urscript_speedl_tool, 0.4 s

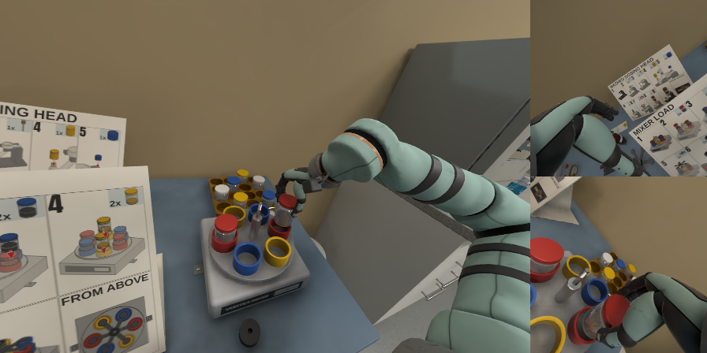R 99 243 323, 0 100 0, -48 0 88, 39, tips 13 10 104, 18 61 105, 3 61 105. L -390 -38 -16, 0 100 0, 60 0 -80, 81, tips 13 10 103, 18 -89 104, 3 -90 105. Base. Head -38 15. Camera 417, 10 49 87, 98 -19 0

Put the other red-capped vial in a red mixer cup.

speedl(in_tool([0.002, 0.001, 0.025, 0.01, -0.02, 0.00]), a=5) # right
rq_move(181) # right
set_thumb([0.000, 0.000, 0.002]) # right
set_index([0.000, 0.000, 0.000]) # right
set_middle([0.000, 0.000, 0.000]) # right
speedl(in_tool([0.000, 0.001, 0.000, 0.00, 0.00, 0.00]), a=5) # left
rq_move(0) # left
set_thumb([0.000, 0.000, 0.000]) # left
set_index([0.000, 0.000, 0.000]) # left
set_middle([0.000, 0.000, 0.000]) # left
set_base([0.000, 0.000, 0.000])
set_head([0.00, 0.00])
